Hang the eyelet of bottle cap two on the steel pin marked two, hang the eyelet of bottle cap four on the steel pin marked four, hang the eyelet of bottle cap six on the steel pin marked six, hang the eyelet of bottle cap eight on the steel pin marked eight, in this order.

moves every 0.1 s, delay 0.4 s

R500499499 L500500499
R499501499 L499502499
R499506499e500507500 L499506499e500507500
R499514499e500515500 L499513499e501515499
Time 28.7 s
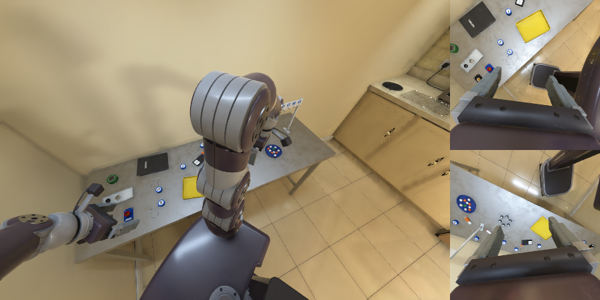C551 R533623342500600500448500415094e503531290 L419630284515590540587508451094e442534217 E442551

R500520499e500521500 L500520499e500521500
R500524499e501522502 L500525499e498522502
R500524499e501522502 L500525499e498522502
R499523500e501521501 L499523499e499522501
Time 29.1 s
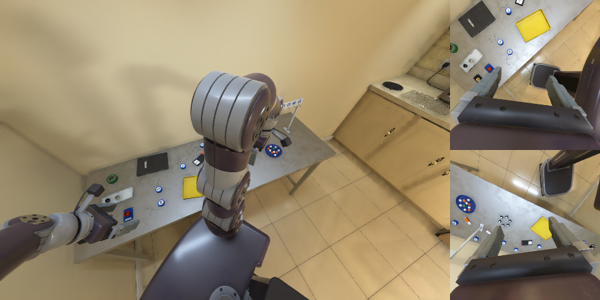C551 R533624342500600500448500415094e503530291 L419630284515590540587508451094e441533217 E442551

R499521499e500521500 L499521499e500522500
R499520499e500521500 L500521499e500521500
R500519499e500521499 L500520499e500521500
R500520499e500521500 L500520499e500521500
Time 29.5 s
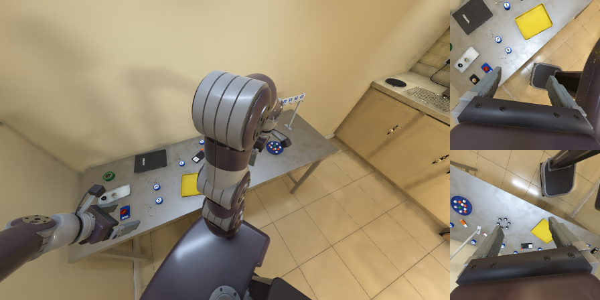C551 R533625342500600500448499415094e503531291 L419631284515590540587508451094e441534218 E442551

R500520499e500521499 L499519499e500521500
R499520499e500521499 L500520499e500521500
R499520499e500521499 L500521499e500521500
R499518499e499521499 L500519499e501521499
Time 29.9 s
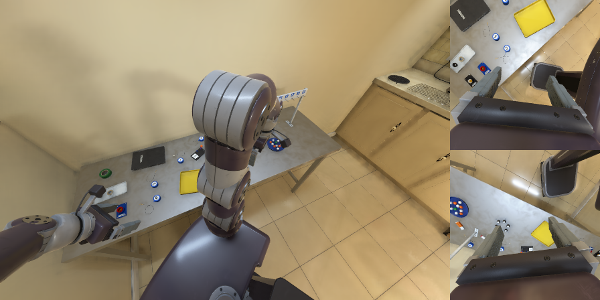C551 R533625342500600500448500415094e503530291 L419631284515590540587508451094e441533218 E442551

R500513499e498520497 L499513499e503520496
R500506499e499512498 L499506499
hold
L500500500
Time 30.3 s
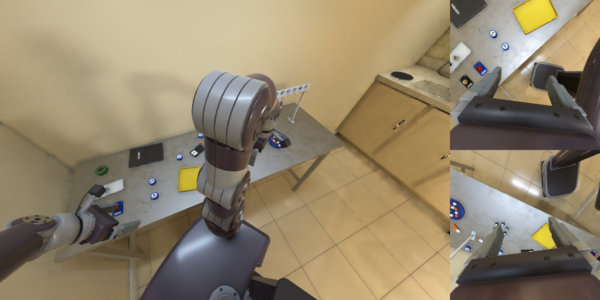C551 R533625342500600500448500415094e503530291 L419631284515590540587508451094e441533218 E442551

hold
hold
R495501500501498500500 L495499497500499501500
R489503501502495500497 L489498494500498502500
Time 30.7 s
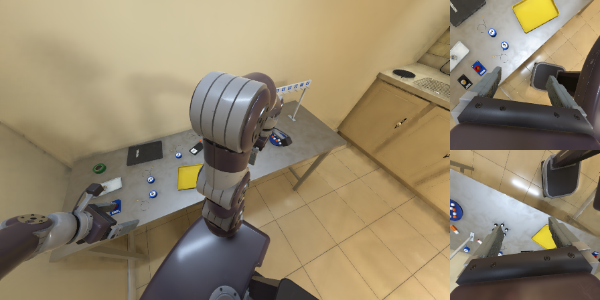C551 R533623342500600500448500415094e503531290 L419630284515590540587508451094e442534217 E442551

R479505502503492499500 L481497490500497504500
R470506503504488499495 L473496486500495506500
R460509504506483499500 L463494480499493508500
R453512506507480498495 L457492475499492510500
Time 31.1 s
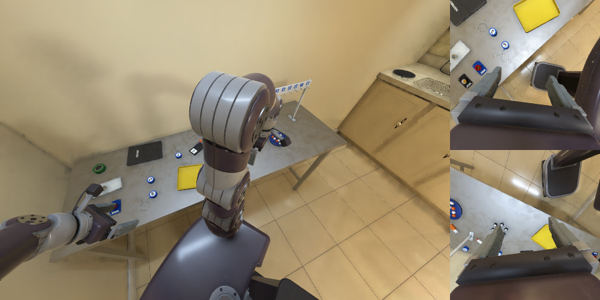C551 R532624342500600500449500414094e503531290 L418630283514591540587508452094e442534217 E442551

R447513507508478497500 L455491471498491511500
R444514507508476497495 L456490470498491511500
R444515508508476497500 L463492473498492509500
R444516508508476497495 L471493478497494508500
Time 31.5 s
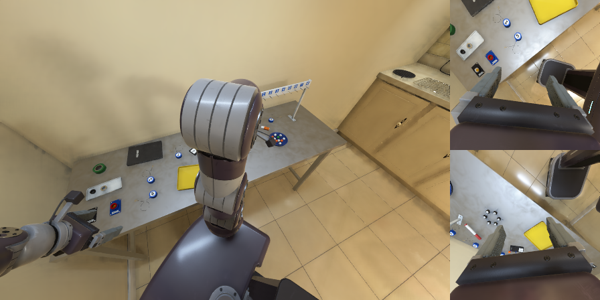C551 R518627344502600507468507406080e500531286 L405627277502591541590516459094e442533214 E442551

R444516509508476496500 L480495485498496506500
R444516509508476495495 L488497490499497504500
R443516509508476494500 L494499494499498502500
R442516508508476494495
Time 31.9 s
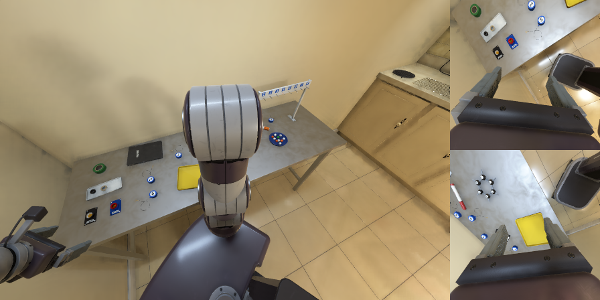C551 R495634348504598519502519402070e500531285 L389624266485591539591528469094e444533210 E442551

R442517508507476493500e468514522 Le500499500
R444517508507476492495
R445517509508477491500
R445516510508477491495
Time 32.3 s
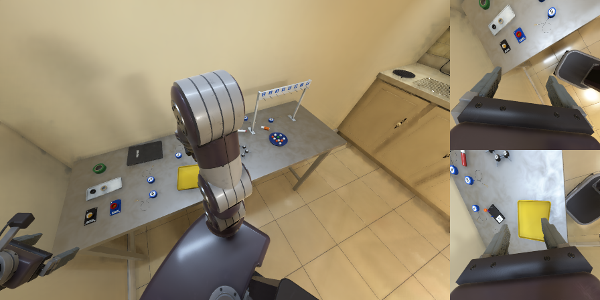C551 R472641351506595531537527411060e495532295 L384623262480591536590532472094e444532209 E442551

R444517510507477490500
R444516510507478488500
R445516510508478487500
R445516511508478487500
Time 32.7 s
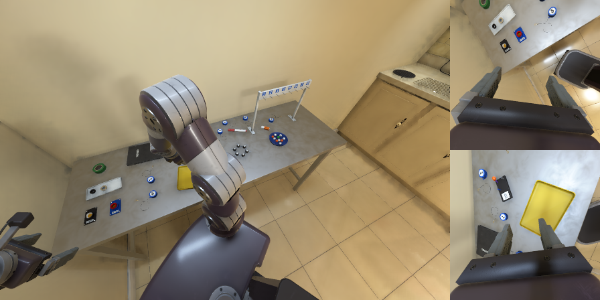C551 R449648355506590543568527432050e479539304 L384622262479591536590532472094e445532209 E442551

R446516511507480488500
R447516511507482489500
R450517511506485490500
R456518511505488492500
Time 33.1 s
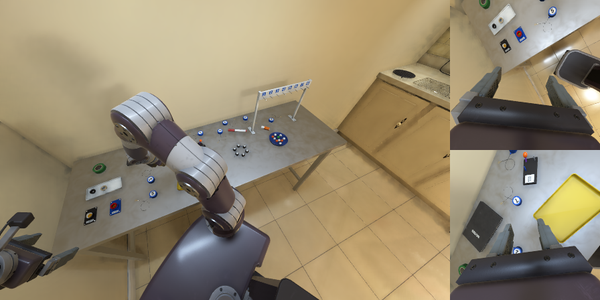C551 R426655360508584553590517460051e460549308 L384623262479591536590532471094e445532209 E442551

R465518510503492495500
R474515509502495498500
R484511507
R492508505
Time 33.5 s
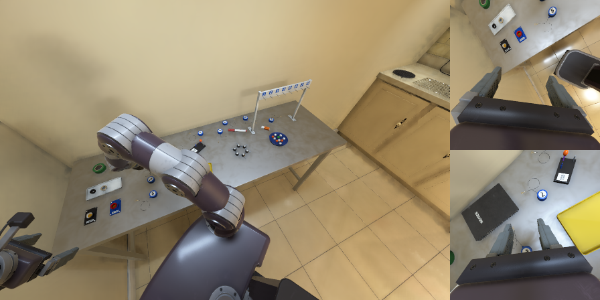C551 R404663364508578561599503483051e444564310 L384623262479591536590532472094e445532209 E442551

R497504502501499501500
R500501501
hold
R501499500500500500500
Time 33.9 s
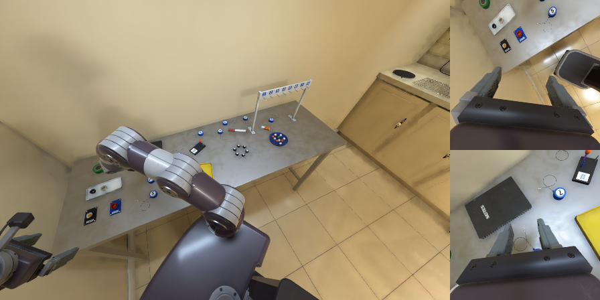C551 R394669367507577563599500489051e436575312 L385623262480591536590532471094e445532209 E442551

hold
hold
hold
hold
hold
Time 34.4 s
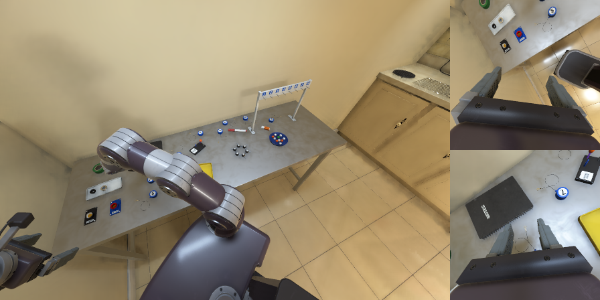C551 R393670368507577564599500490051e435577312 L384622262480591536590532471094e445532209 E442551

R502498499 L502498499
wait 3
R500504501500499500497
R500510502500499500487
R499518504500498500500
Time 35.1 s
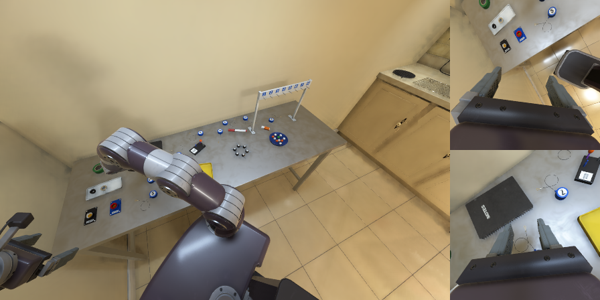C551 R394670368507577564599500490051e435576312 L385622262480591536590532471094e445532209 E442551

R498525505500497500490
R497529505500497500500
R498529505500497501500
R498522504500497501500
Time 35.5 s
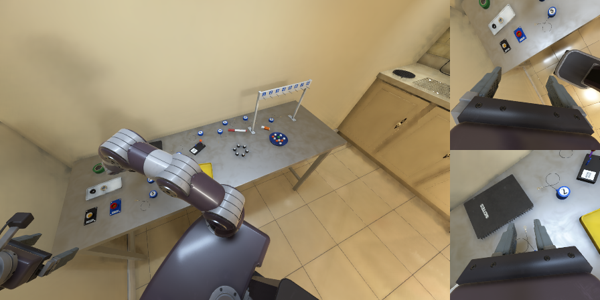C551 R393673369506577564600500491038e435578313 L385622262480591536590532471094e445532209 E442551

R499513502
R500506500
R501501500500500500497
R501499500500500500497
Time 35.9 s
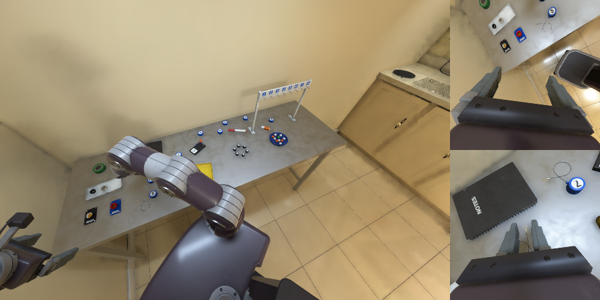C551 R392685371504577564600500495028e432587315 L385622262480591536590532471094e446532209 E442551

R501499500
hold
hold
hold
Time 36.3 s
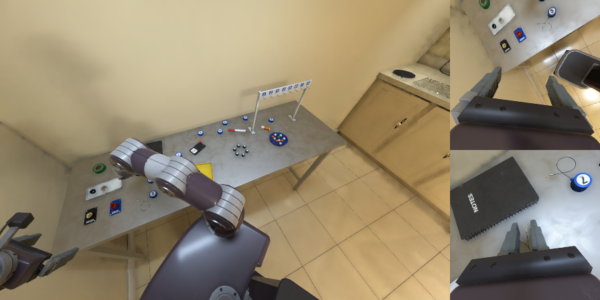C551 R392687371503577564600500496025e432591316 L385622262480591536590532471094e445532209 E442551

R501500499501499500496
R501502499
R500503499500500500495
R500503500
R501503500
R501503500500499501500
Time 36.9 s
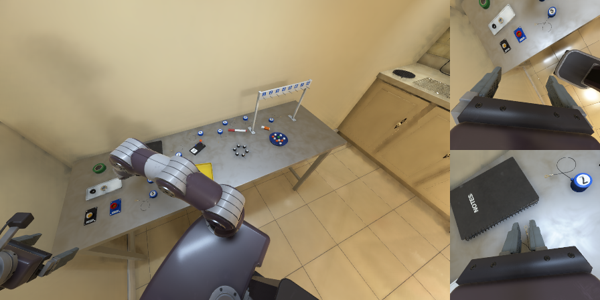C551 R392688371503577564600500496021e432591316 L385622262480591536590532471094e445532209 E442551

R501502500
R501501500
R501502499
R500502499
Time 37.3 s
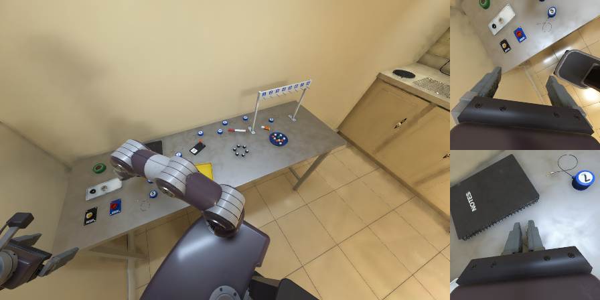C551 R392689371503577564600499496016e431592316 L385622262480591536590532471094e445532209 E442551

R500502500
R501502500
R501499500
hold
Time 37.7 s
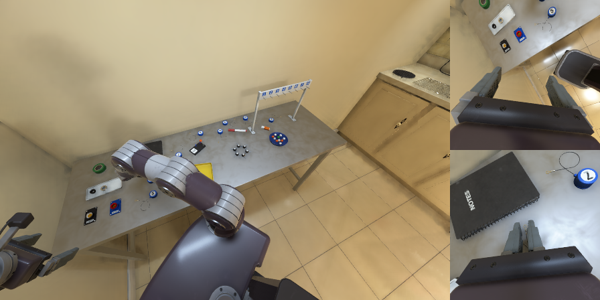C551 R392691371502577564600500497016e431593316 L385622262480591536590532471094e445532209 E442551

hold
hold
hold
hold
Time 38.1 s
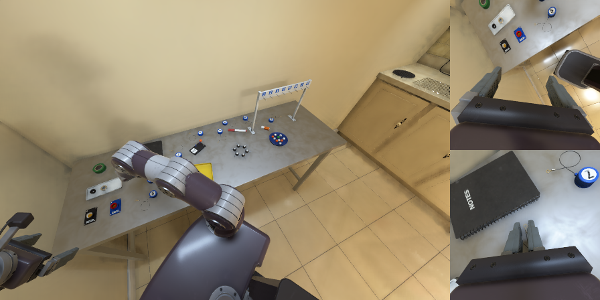C551 R392691372502577564600500497016e431594317 L385622262480591536590532471094e445532209 E442551

R501499499500500500484
hold
hold
hold
R501498500
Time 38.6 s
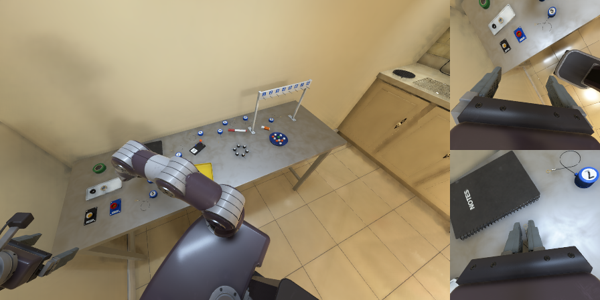C551 R392691371502577564600500497016e431593316 L385622262480591536590532471094e445532209 E442551

R501494500
R501489499
R502482496501498500500
R503475493501496499500
R504466491501493498500
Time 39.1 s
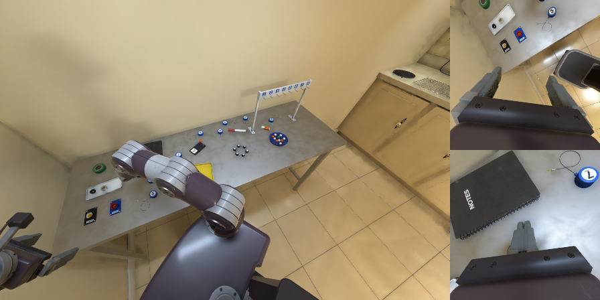C551 R392691371502577564600500497002e431593316 L385622262480591536590532471094e445532209 E442551

R505460488502490498500
R506454484503486497500
R507451482504483496500
R508450481505481495500
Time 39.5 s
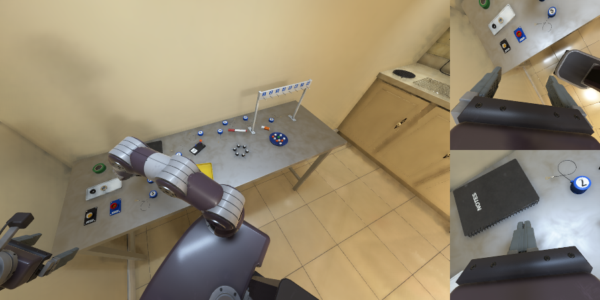C551 R392684370500576565600500500002e433587315 L385622262480591536590532471094e446532209 E442551

R508450480506479495500
R508450482507478495500
R507449484508478495500
R506448487509479494500
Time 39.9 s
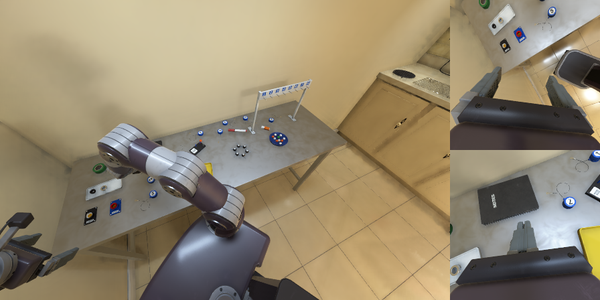C551 R394666364489573567598496520002e441569309 L385622262480591536590532471094e445532209 E442551

R505448491510480495500
R504452494510481495500
R503456497509483496500
R502463499508486497500
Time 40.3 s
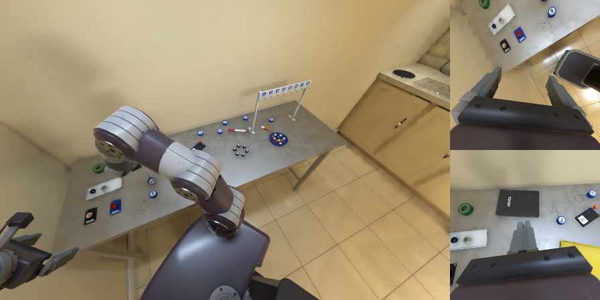C551 R397645356472568568586486549002e455552302 L385622262480591536590532471094e445532209 E442551

R502472500506490497500
R501480500504493498500
R501488500502496499500
hold
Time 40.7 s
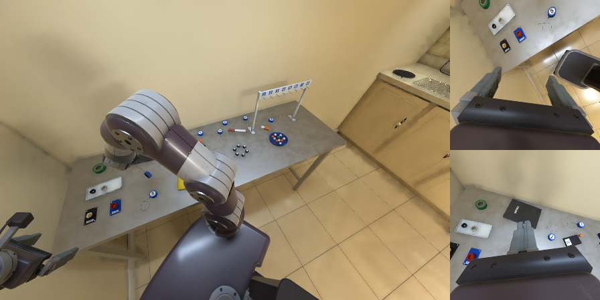C551 R398624354457560567568473568002e470541297 L384622262480591536590532471094e445532209 E442551

R500498500
R500499500501500500500
hold
hold
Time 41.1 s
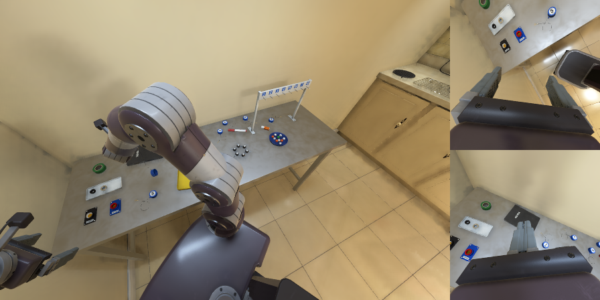C551 R399616354452558566559466573002e476538295 L384622262480591536590532471094e445532209 E442551

hold
hold
hold
hold
